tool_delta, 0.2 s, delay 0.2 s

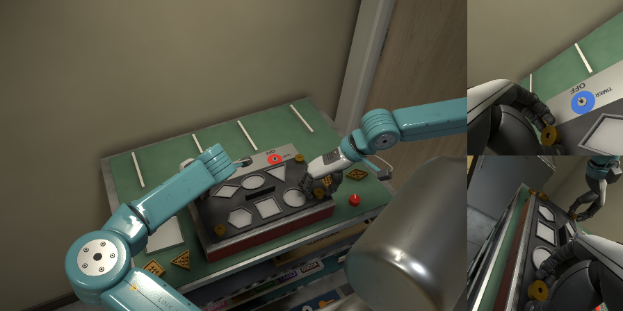R 188 748 566, 0 100 0, -100 0 0, 29, tips 15 25 125, 24 69 126, 6 68 125. L -115 747 575, -1 100 -1, 67 0 -75, 28, tips 16 -25 124, 24 -69 125, 6 -69 125. Base. Camera 1683, -2 73 68, 100 3 0

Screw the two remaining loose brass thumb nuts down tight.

R500499501500500409501t500500500i500501500m500500500 L500500501500500409501t501500500i500500500m500500500 B500500500
